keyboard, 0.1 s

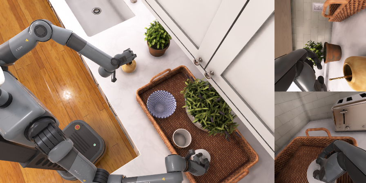R 345 1061 88, 53 64 56, 60 18 -78, 10, tips 17 26 124, 25 61 125, 6 45 64, -14 43 57. L -52 1025 689, 0 61 79, -94 26 -21, 8, tips 18 -29 107, 25 -64 109, 6 -44 75, -13 -41 66. Camera 1172, 1 92 40, 100 -1 0

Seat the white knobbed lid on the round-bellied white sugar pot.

R> a1 r2 z17 thumb 0 -6 0 index 1 6 0 middle 0 -1 2 ring 0 -1 2
